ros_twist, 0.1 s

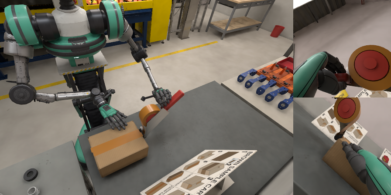R 380 73 41, 49 12 -86, 83 24 50, 30, tips 55 104 74, 27 144 97, 4 153 102, -18 145 97, -40 123 85. L 506 281 232, 97 -24 -2, 5 27 -96, 18, tips 7 -30 125, 20 -59 123, 5 -66 124, -12 -73 120, -27 -79 109. Base. Camera 900 -62 796, -61 37 -70, 46 88 7

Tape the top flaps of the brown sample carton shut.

right_twist: {linear: {x: 0.000, y: 0.000, z: 0.000}, angular: {x: 0.00, y: 0.00, z: 0.00}}
right_gripper: {position: 0.015}
right_thumb: {thumb_x: 0.000, thumb_y: 0.000, thumb_z: 0.000}
right_index: {index_x: 0.000, index_y: 0.000, index_z: 0.000}
right_middle: {middle_x: 0.000, middle_y: 0.000, middle_z: 0.000}
right_ring: {ring_x: 0.000, ring_y: 0.000, ring_z: 0.000}
right_little: {little_x: -0.009, little_y: 0.004, little_z: -0.007}
left_twist: {linear: {x: -0.003, y: 0.003, z: -0.066}, angular: {x: 0.04, y: 0.03, z: -0.01}}
left_gripper: {position: 0.003}
left_thumb: {thumb_x: 0.000, thumb_y: 0.000, thumb_z: 0.000}
left_index: {index_x: 0.000, index_y: 0.000, index_z: 0.000}
left_middle: {middle_x: 0.000, middle_y: 0.000, middle_z: 0.000}
left_ring: {ring_x: 0.000, ring_y: 0.000, ring_z: 0.000}
left_little: {little_x: -0.009, little_y: -0.001, little_z: 0.002}
cmd_vel: {linear: {x: 0.000, y: 0.000}, angular: {z: 0.00}}
